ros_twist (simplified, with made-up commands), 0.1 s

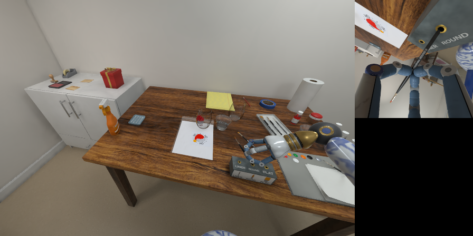R 445 67 122, -20 76 -61, -97 -25 0, 3, tips 0 -13 132, 7 5 133, -6 5 133. Base. Camera 19 186 578, 72 32 -61, 40 -91 0

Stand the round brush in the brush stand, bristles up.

twist: {linear: {x: 0.012, y: -0.009, z: -0.012}, angular: {x: 0.00, y: 0.00, z: 0.00}}
gripper: {position: 0.000}
thumb: {thumb_x: 0.000, thumb_y: 0.000, thumb_z: 0.000}
index: {index_x: 0.000, index_y: 0.000, index_z: 0.000}
middle: {middle_x: 0.000, middle_y: 0.000, middle_z: 0.000}
cmd_vel: {linear: {x: 0.000, y: 0.000}, angular: {z: 0.00}}
